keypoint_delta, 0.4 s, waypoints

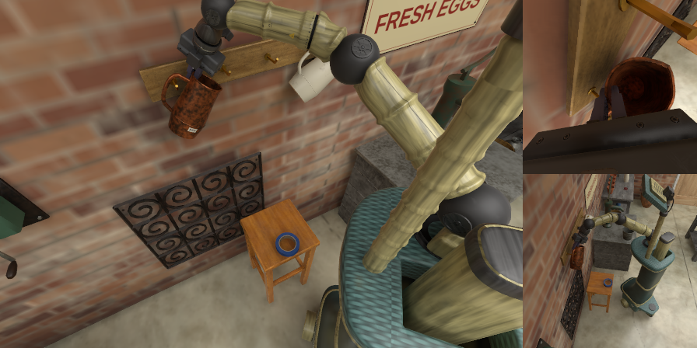R -218 338 686, -52 81 26, 76 58 -30, 8. Camera 1706, -4 75 66, 100 5 0

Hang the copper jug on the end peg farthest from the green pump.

R506530509488491494474485498
